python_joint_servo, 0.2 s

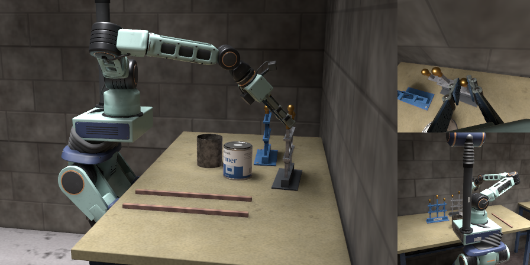R joints 84 68 86 106 116 -36 -8, 618 -158 218, 64 30 -71, 42 -91 -1, 21. Torso joints 292. Base. Camera 611 -1696 533, -17 96 -23, 98 17 0
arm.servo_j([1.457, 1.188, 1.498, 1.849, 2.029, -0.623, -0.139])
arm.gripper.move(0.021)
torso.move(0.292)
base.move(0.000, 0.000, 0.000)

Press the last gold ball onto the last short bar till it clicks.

arm.servo_j([1.455, 1.190, 1.491, 1.850, 2.025, -0.618, -0.138])
arm.gripper.move(0.000)
